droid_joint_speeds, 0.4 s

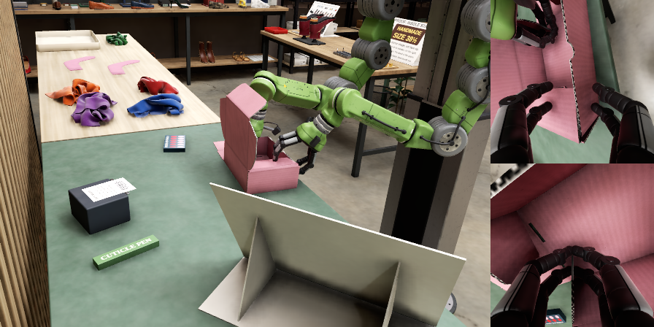R joints 1 1 27 77 134 118 82, 543 -231 21, 17 -11 -98, 56 83 1, 0, tips 18 -4 145, 18 5 146, -18 6 145, -18 -6 146. L joints -31 -7 14 105 156 90 162, 487 -64 67, 49 -35 -80, -76 29 -59, 59, tips 18 38 146, 18 -37 147, -18 -41 147, -18 40 147. Torso joints 728. Base. Camera 1178 936 637, -43 -79 -43, -88 47 4

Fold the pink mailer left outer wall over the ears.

[0.00, 0.00, 0.00, 0.00, 0.00, 0.00, 0.00, 1.00, 0.000, 0.006, -0.004, 0.000, -0.009, -0.008, 0.000, -0.008, -0.007, 0.000, 0.007, -0.007, -0.01, -0.02, -0.02, -0.01, -0.01, -0.07, -0.17, 0.49, 0.000, 0.004, 0.000, 0.000, -0.008, 0.000, 0.000, 0.000, 0.000, 0.000, 0.004, 0.000, 0.000, 0.000, 0.000, 0.000]
